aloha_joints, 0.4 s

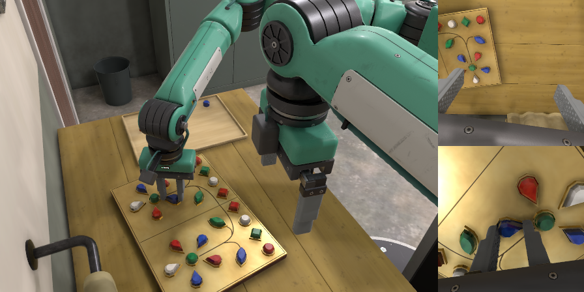R joints 97 27 -111 82 -81 73 -19, 670 -142 842, 0 0 -100, 95 -31 0, 29. L joints 113 34 -89 101 -68 100 -111, 537 128 1115, 0 0 -100, 0 100 0, 110. Torso joints 559. Camera 692 427 1465, -17 -74 -65, -97 22 0
[1.976, 0.601, -1.550, 1.767, -1.192, 1.746, -1.938, 1.00, 1.691, 0.467, -1.934, 1.429, -1.417, 1.280, -0.336, 0.26, 0.559]

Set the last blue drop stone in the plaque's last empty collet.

[1.977, 0.601, -1.550, 1.767, -1.192, 1.746, -1.937, 1.00, 1.684, 0.467, -1.936, 1.428, -1.422, 1.275, -0.344, 0.40, 0.559]
